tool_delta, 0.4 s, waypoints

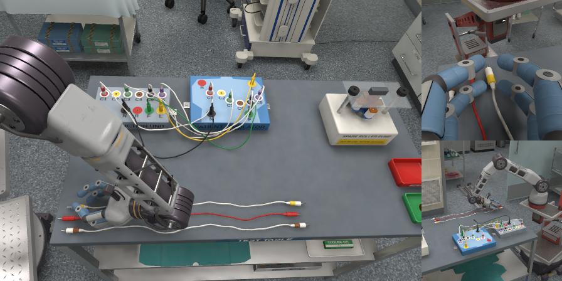R -261 729 273, -92 37 16, 17 0 99, 13, tips 18 -15 147, 18 14 146, -18 15 147, -18 -15 146. Base. Camera 767, 6 84 55, 100 -8 0

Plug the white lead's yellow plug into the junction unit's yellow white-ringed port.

R500501507500500500501t500500500i500500500m500500500r500500500 B500499500
